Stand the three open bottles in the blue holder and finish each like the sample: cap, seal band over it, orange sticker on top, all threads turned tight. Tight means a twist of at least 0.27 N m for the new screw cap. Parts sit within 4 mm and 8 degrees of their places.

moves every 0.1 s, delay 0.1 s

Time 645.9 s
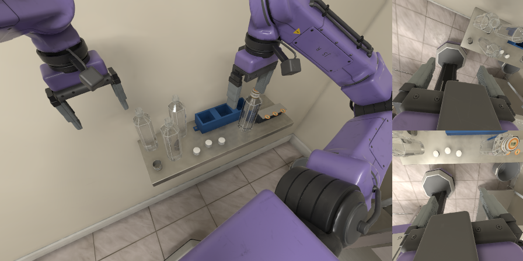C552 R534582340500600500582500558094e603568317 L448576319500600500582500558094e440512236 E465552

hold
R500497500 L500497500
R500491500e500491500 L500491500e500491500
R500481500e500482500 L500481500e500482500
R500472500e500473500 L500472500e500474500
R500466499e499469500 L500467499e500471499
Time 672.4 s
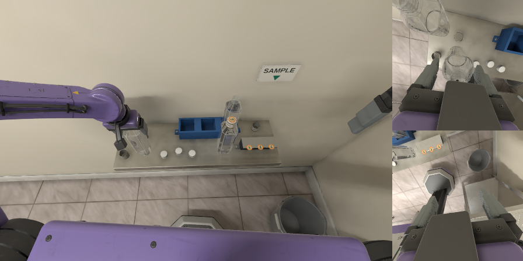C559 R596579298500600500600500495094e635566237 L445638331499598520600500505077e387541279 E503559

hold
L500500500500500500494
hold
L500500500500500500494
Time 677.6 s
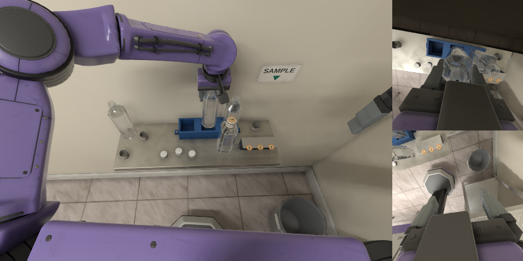C559 R596579298500600500600500495094e635566237 L514620355500598520600499504057e446537303 E503559

L500511499
L500511500
L500511499
L500514499
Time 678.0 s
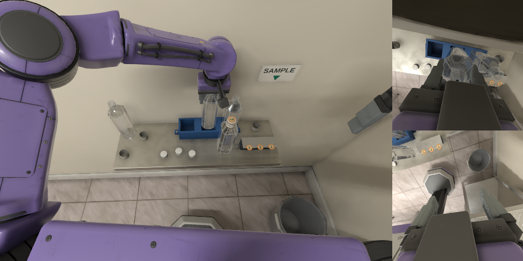C559 R596579298500600500600500495094e635566237 L514623355499598522600500504057e447538303 E503559

L500515499
L500512499
hold
hold
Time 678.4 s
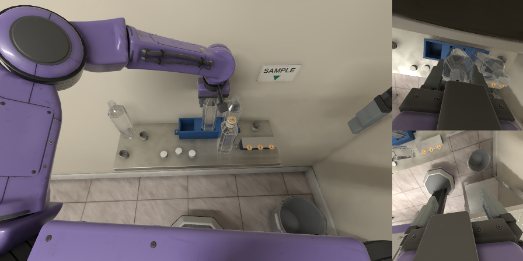C559 R596579298500600500600500495094e635566237 L514628355499598522600500504057e448540304 E503559

hold
hold
L499506500
L500514500
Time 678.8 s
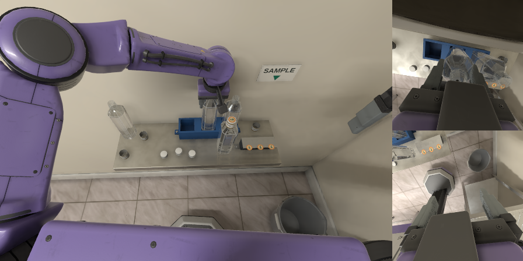C559 R596579298500600500600500495094e635566237 L514629355499598522600500504057e449540305 E503559

L499520500
L500520499e503512505
L500514499
L499510499500499500516
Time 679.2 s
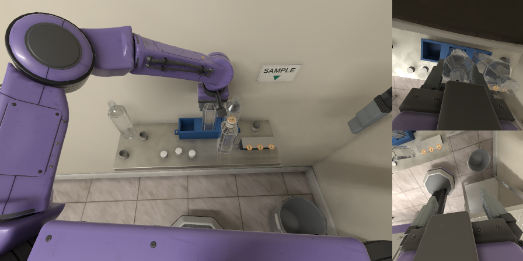C559 R596579298500600500600500495094e635566237 L514635355499598522600500504057e450544306 E503559

hold
hold
L500501500500500500500
L500499500
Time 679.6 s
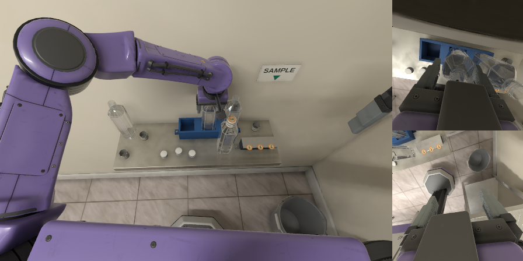C559 R596579298500600500600500495094e635566237 L514636355499598522600500505073e450544306 E503559

L500487500
L500474500
L500458500
L498450499e489477490
